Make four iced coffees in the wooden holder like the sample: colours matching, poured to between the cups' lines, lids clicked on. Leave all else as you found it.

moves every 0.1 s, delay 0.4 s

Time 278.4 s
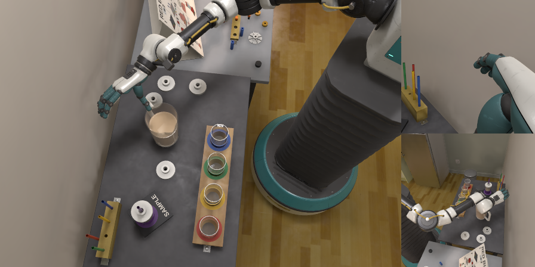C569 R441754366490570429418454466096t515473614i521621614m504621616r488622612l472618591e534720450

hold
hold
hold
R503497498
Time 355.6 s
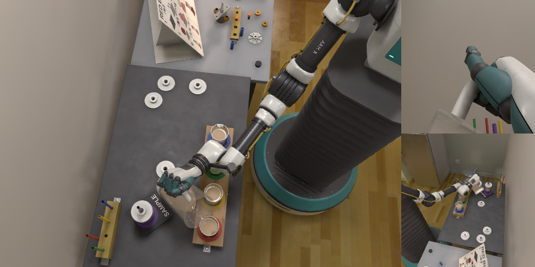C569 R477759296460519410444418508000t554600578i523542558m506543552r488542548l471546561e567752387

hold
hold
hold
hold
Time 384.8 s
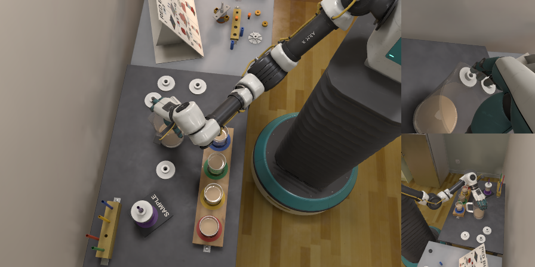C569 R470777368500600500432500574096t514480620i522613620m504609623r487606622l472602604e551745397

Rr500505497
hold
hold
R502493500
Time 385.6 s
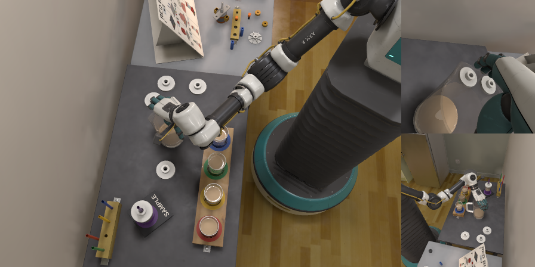C569 R470778368500600501433500574096t515472614i521621614m504621616r487621612l473613596e551745397

R501482501l499504497
R502490500l499503497
hold
hold
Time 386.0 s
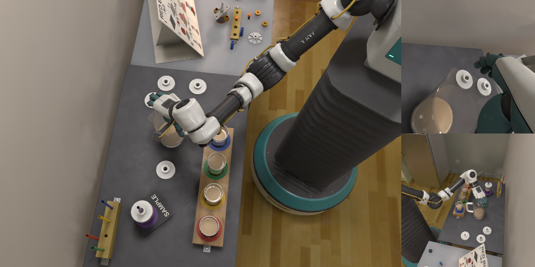C569 R470770368500600500433500574096t515472614i521621614m504621616r487621612l472614595e550744397

R501498500
hold
Rt500501500i501499501
Rt500504503i501496504m501498502r500492503l500499501
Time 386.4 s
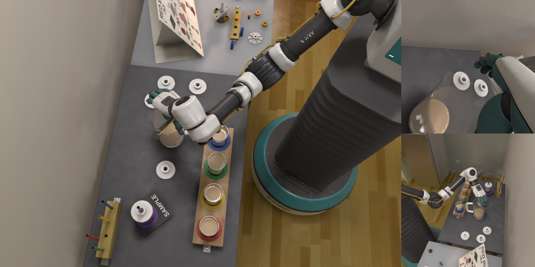C569 R470767368500600501433500574096t515472614i521621614m504621616r487621612l471617592e549743396

Rt500508506i502490507m501493505r500457504l501480512
Rt498512508i502489508m502488508r502426480l505441510
Rt502512506i502488506m502488507r502431455l508425482
Rt501508504i501493504r505463454l507443457
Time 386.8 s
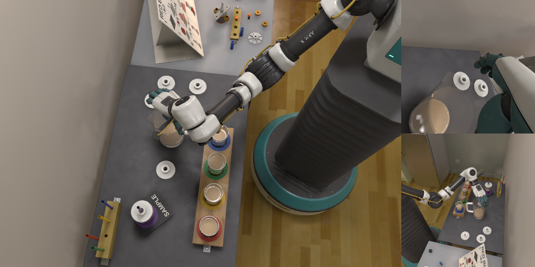C569 R470767368500600500433500574096t515473614i521621615m504621616r487621612l471618591e548743396

Rm501496502r502491475l506476458
Rr500499490
hold
R501496502500499500500t500513501i500484501m500487500r500500496l500500498
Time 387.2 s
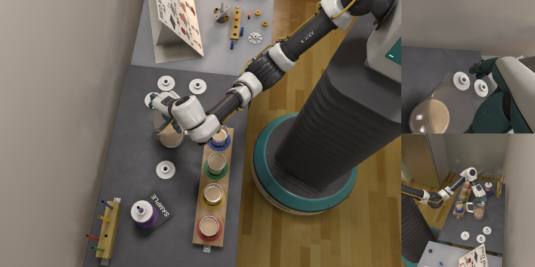C569 R470767368500600500433500574096t515485622i523608623m506609624r490543585l476549593e548743396

R500494503500497501500t500514501
R497491509500492501500t500514501i500487500m500488500
R493490517499487500500i500489500m500488500
R488490525500482500500i500487500m500488500
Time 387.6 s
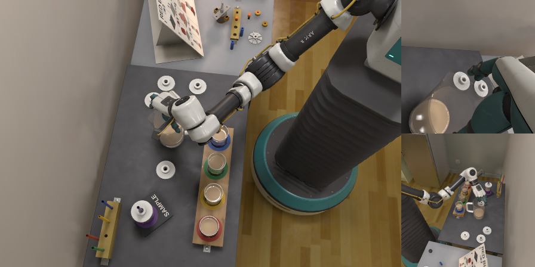C569 R470767368500600501433500574096t515488623i524606624m507606625r490541568l479539560e548743396

R486492528500481500500t499502498i500488500m500488500
R486495528500481500500t499509499i500495500m500490500
R486497527500481500500t500511500i500497500m500495500
R485499525500481500500t500511500m500496500
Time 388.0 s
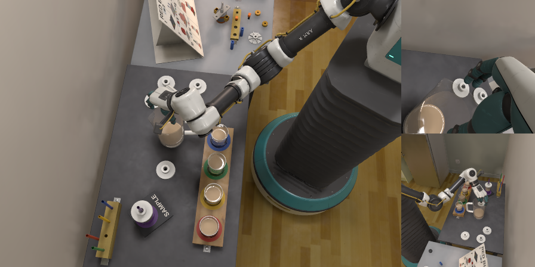C569 R468765372500600500424500565069t516504626i524586625m507589625r490540566l478539559e547744402

R485501524500482500500t500504500i500496500m500497500r500500499
R484505521499482500500t500503500i500499500m500498500r500499500
R483509518499483500500t500505500i500497500m500497500r500500499
R484513514499483501500t501514498i500494499m500494498r500500497l501501498
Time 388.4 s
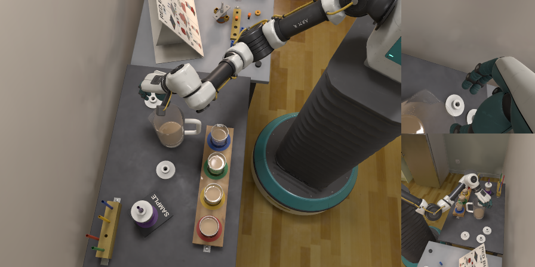C569 R461764383500600501410500543051t515512624i524577625m506578625r490540566l478539559e543742421

R486518511500483501500t500501500i500501500m500501500r500501500l501500500
R491522510500483501500r500500501
R495523511500483500500
R499522513500483500500
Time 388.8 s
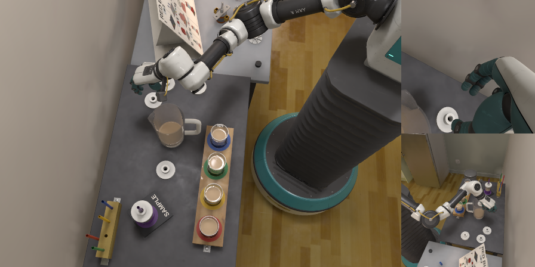C569 R454767391500600500402500521042t515518624i524574625m506575625r490540566l478539559e539734438

R502522515500483500500
R504523515500483500500
R505524516500484500500
R505527515499484500500
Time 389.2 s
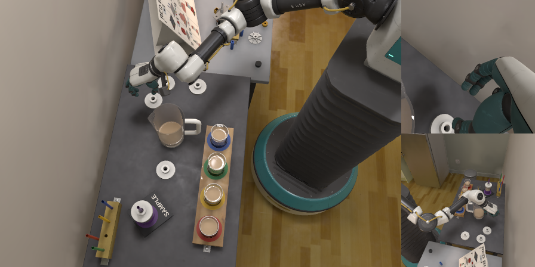C569 R451776395500600500400500498043t515518624i524576625m506576625r490540566l479539559e539730446

R505528513499485501500
R504528510500488501500
R503528508500491500500
R502524505500493500500
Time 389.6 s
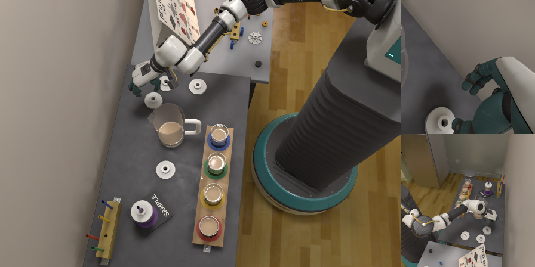C569 R452786402500600500403500475044t515518624i524576625m506576625r490540566l479539559e541726455

R501519503500495500500
R501511501
hold
hold
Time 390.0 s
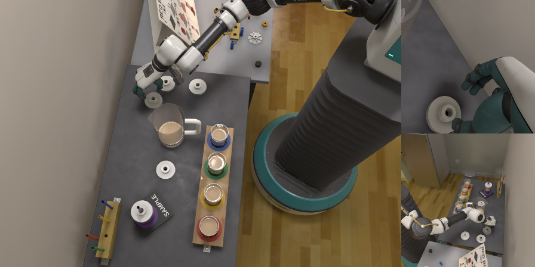C569 R453797406500600499408500460044t515518624i524576625m506576625r490540566l479539559e543728456

hold
R502503499
R502508499t500506500i500495500m500495500
R502515499
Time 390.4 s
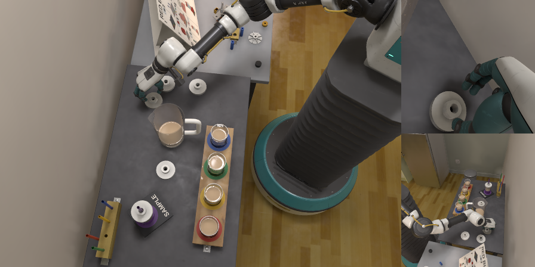C569 R453802406500600500410500457044t515518624i524576625m506576625r490540566l479539559e544732453

R501518499m500495500
R501517499t500504500i500495500m500495500
R502512499t500504500i500495500m500495500
R502505499t500504500m500495500
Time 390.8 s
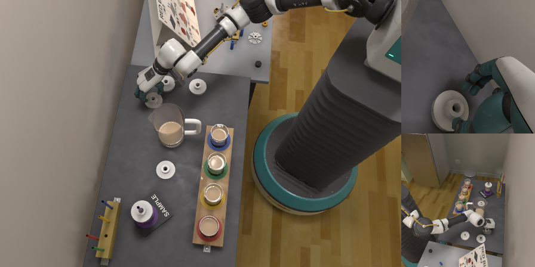C569 R453804406500600499409500457039t515520624i524574625m506574625r490540566l479539559e545733452

Rt500504500i500495500m500495500
Rt500504500i500495500m500495500
Rt500499500i500495500m500501500
Rt500503499i500499499m500499499
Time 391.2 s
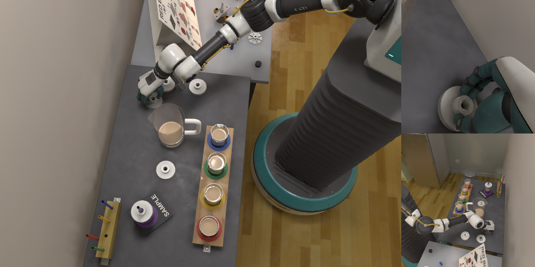C569 R453811406500600500410500457027t515526624i524568625m506568625r490540566l479539559e546737447

Rt500508498i500499499m500497499r500500499l500501499
Rt501511497i499498499m500495498r500500497l500500497
Rt501508498m500496499
Rt501508498r500500497l501500497
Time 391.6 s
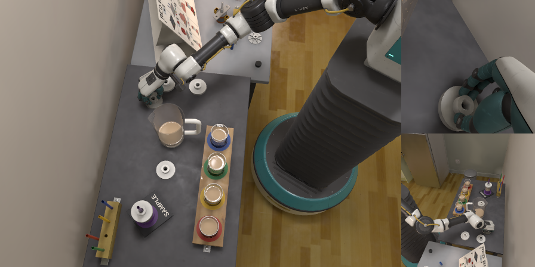C569 R453811406500600500409500457025t515525625i524564626m506566626r490540566l479539559e546738447

R501495500i500496499m500495499r500500497l501501497
R501490500
R501478500r500500497l500500498
R501464499501499500500t500508498i499496499r500500497l500500498
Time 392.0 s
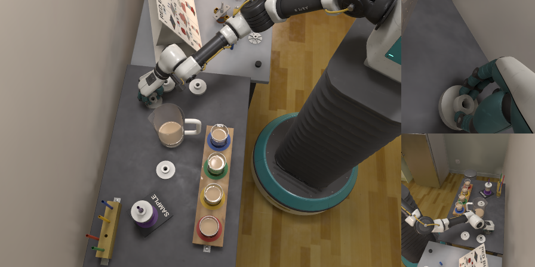C569 R453811406500600500409500457023t515528624i523565625m507566625r490540563l479539557e546738447

R500452495
R499445489t500509498m499495498r500501498l500501498
R497442483
R494441477t500510498i499495499m499494498r499501498
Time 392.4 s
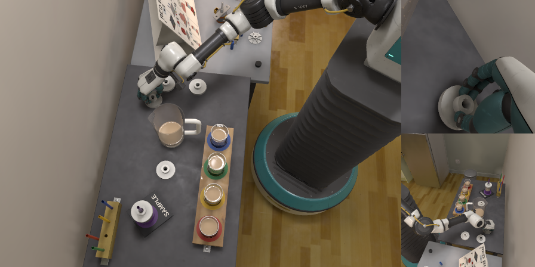C569 R453806406500600500409500458022t516528624i524564625m507565626r490540560l479540554e546736449

R494444472t500511498r499501499l500501499
R497447467
R504453463r500501499l500501499
R513459459500499500500
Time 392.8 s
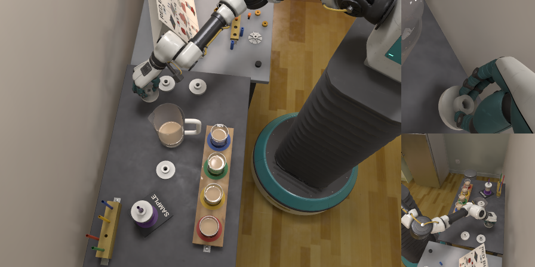C569 R452785402499600500410500457022t515528624i523564625m506565625r491541558l479540552e540723458

R522467456500498500500
R530474454500497500500
R536481453500496500500
R539486454500495500500
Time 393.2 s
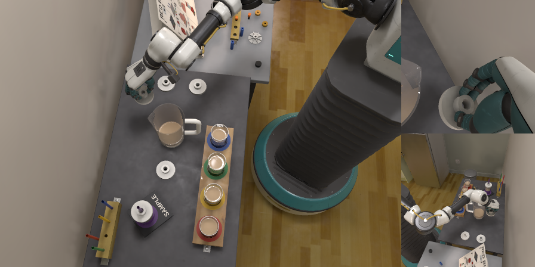C569 R451766389500600500410500457022t515528624i523564625m506565626r490542556l478541551e535718454

R541489454500495500500
R541489455500495500500
R539489455500495499500
R537488456500495499500
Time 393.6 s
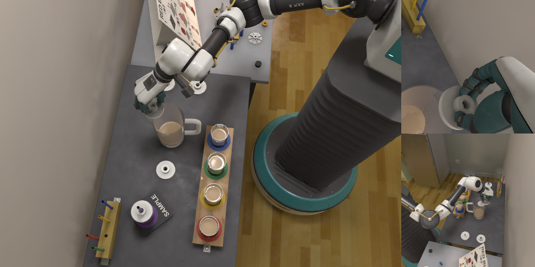C569 R462757371500600500412500453022t515528624i523564625m506565626r490542556l478542551e536727443

R536488456500496500500
R535486456500496500500
R534486456500496500500
R534485455500495500500
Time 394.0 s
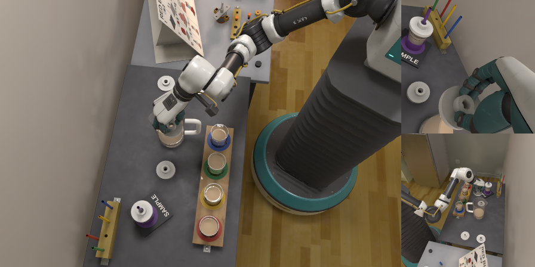C569 R476754356500600500415500448022t515528624i523564625m506565626r490542556l478542551e542740426

R534487455501495500500
R531489458501496500500
R528498462500497500500
R525509467500497500500
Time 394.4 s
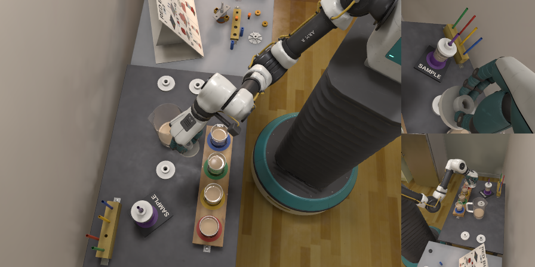C569 R491749337500600500418500442022t515528624i523564625m506565626r490542556l478542551e552747402

R521523473500497500500
R518537477500497500500
R513549483
R509555489
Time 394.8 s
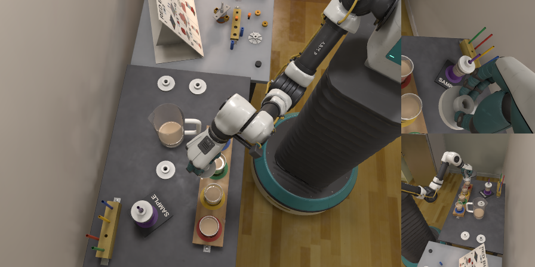C569 R502747321500600501421500438021t515528624i523564625m506565626r490542556l478542551e564747381

R506550495499499500500
R504538498t499510497m500494497r500501500
R502522500
R501509500
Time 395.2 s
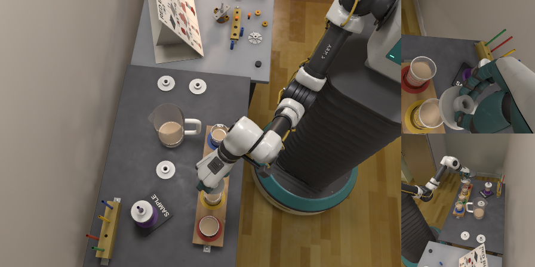C569 R508762312500600501423501436021t515528624i523564625m506565626r490542556l478542551e574750377

hold
hold
hold
R501501501
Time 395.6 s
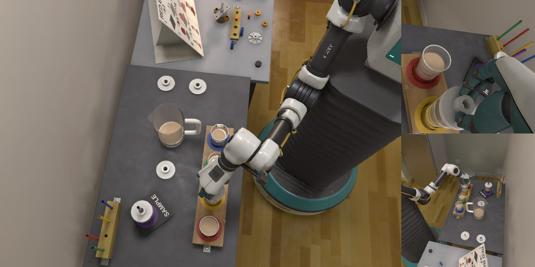C569 R509776311500600500424501435021t514528624i523564625m506565625r490543556l478542551e579754381

R501505501499500500500
R501511501498500500500
R501515501498500500500
R501515501498500500500
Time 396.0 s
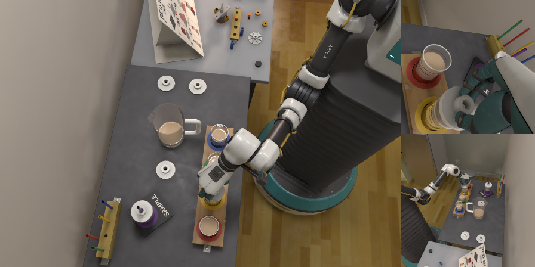C569 R509776311500600500424500435021t514528624i523564625m506565625r490543556l478542551e579754382

R501511500
R502507500
R502504500
hold
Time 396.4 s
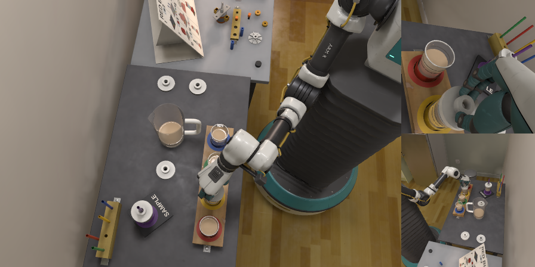C569 R509781311501600498424499435022t514528624i523564625m506565625r490543556l478542551e579755384

hold
R501503500
R501506500
R501510500t502511497
